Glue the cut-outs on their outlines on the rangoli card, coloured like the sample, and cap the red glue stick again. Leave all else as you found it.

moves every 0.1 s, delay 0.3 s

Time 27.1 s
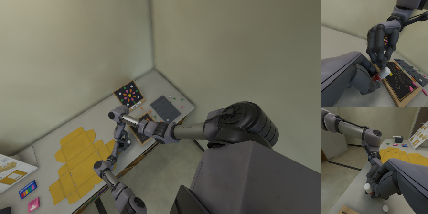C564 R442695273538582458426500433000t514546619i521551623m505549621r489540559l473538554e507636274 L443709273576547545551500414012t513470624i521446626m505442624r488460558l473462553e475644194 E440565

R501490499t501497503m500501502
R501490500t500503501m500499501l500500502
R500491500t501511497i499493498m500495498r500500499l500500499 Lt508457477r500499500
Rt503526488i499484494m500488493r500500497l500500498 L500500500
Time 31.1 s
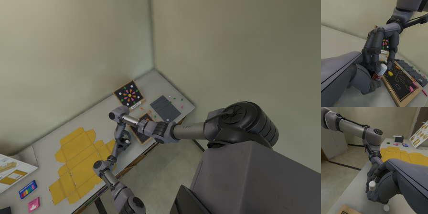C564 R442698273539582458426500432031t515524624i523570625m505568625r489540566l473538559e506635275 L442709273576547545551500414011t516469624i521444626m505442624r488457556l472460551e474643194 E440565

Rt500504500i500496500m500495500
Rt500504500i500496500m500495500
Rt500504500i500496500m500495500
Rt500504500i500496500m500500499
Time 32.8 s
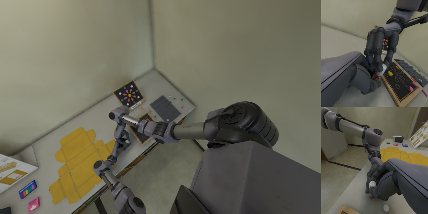C564 R442698273538582458426500433013t514534624i522562625m505561626r488541559l473538554e506635275 L442709273576547545551500414011t516469624i521444626m505442624r488457556l472460551e474643194 E440565

R500493500t509546471i498475488m500473483r500501499l500501498
R500490500m500472483r500501499
R500488500l500501499
R499486500t511545472 Lt504457477m500517491
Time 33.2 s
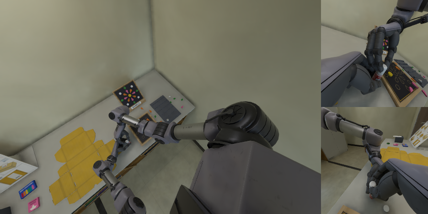C564 R442697273538582458426500433012t514534624i522562625m505561626r488542557l473539552e507636275 L442708273576546545551500414011t516469624i521444626m505442624r488457556l472460551e474643194 E440565

R499486500t511544473
R500490500t509538479i498479491m500476486l500501499
R500490500t507533484i499482493m500479488
R500490500
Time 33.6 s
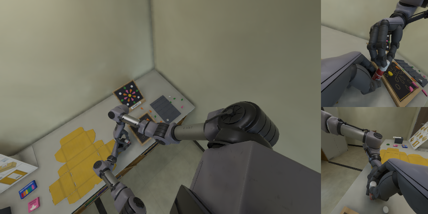C564 R442692273538582458426500432012t513534623i522561625m505561626r488543556l472540551e508636273 L442709272576547545551500414011t515469624i521445626m505442624r488457556l472460551e474643194 E440565

R500492500t506533484
R500495500
hold
hold
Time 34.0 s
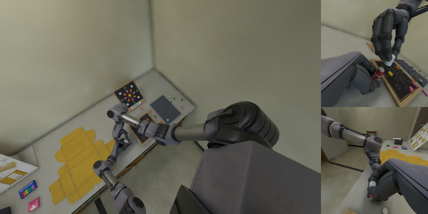C564 R442688273538582458426500432012t516534624i522562625m505560626r488543556l472541550e508637273 L442709273576547545551500414011t514469624i521445626m505441624r488457556l472460551e474643194 E440565

hold
Rt503532485i498481492l500500501
hold
hold
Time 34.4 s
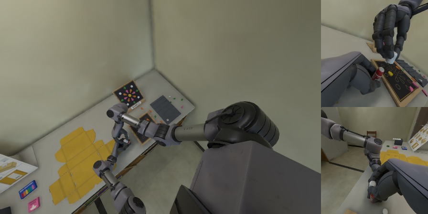C564 R442687273539582458426500432012t517534624i522562625m505560626r488543556l472541550e508637272 L442709273576547545551500414011t514469624i521445626m505441624r488457556l472460551e474643194 E440565

R497500504500505500500t502530487i499484494m500482490 Lt503471488i499516493m500513494
R494501509500510500500t502524491i499487495m500485492 Lt501493498i500504499m500503499
R491502514500517500500t501519493i499489496m500487493 Lt500501500i500499500m500499500
R488503518500522500500t501517494i499490496
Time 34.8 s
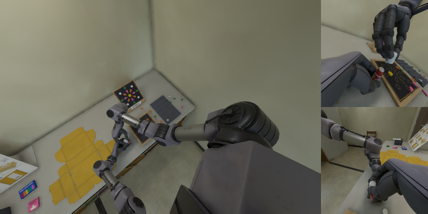C564 R442687273538582458426500433012t517534624i522562625m505560626r488543556l472541551e508637273 L442709273576547545551500414011t514469624i521444626m505441624r488457556l472460551e474643194 E440565

R486503522500526500500t501516494i499491497m500489494 Li500499500
R484503524500529500500t501515495i499492497m500490495 Lt500500499m500499500
R483504524500530500500t501516495 L498499499t500503500i500497500m500497500
R483506523500530501500t501517495m500489495 L496497497t500505500i501490499m500492500r500501504l500501503
